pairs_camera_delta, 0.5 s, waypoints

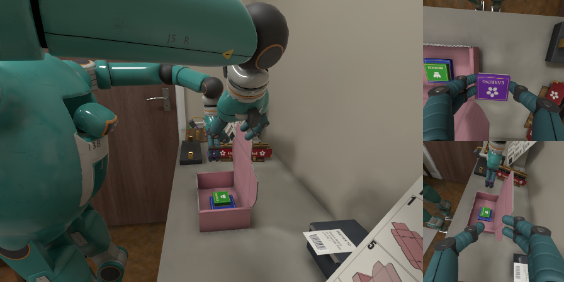R 53 -14 464, 1 45 89, 94 -32 15, 30, tips 0 -24 146, 12 23 147, -12 23 146. L 5 46 798, 1 94 34, -9 -34 94, 50, tips 0 33 145, 12 -34 147, -12 -34 146. Base. Camera 425, -2 -94 -33

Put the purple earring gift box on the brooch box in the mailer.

R: position x=+33 y=-22 z=+5 rotation rx=+7.7 ry=+11.7 rz=+10.1 grip=+1 thumb thumb_x=+0 thumb_y=+0 thumb_z=+0 index index_x=+0 index_y=+0 index_z=+0 middle middle_x=+0 middle_y=+0 middle_z=+0 | L: position x=+16 y=+48 z=-116 rotation rx=+0.0 ry=-1.5 rz=-0.7 grip=-15 thumb thumb_x=+0 thumb_y=-10 thumb_z=-2 index index_x=+0 index_y=+10 index_z=-1 middle middle_x=+0 middle_y=+9 middle_z=-1 | base forward=+0 left=+0 turn_left=+0.0
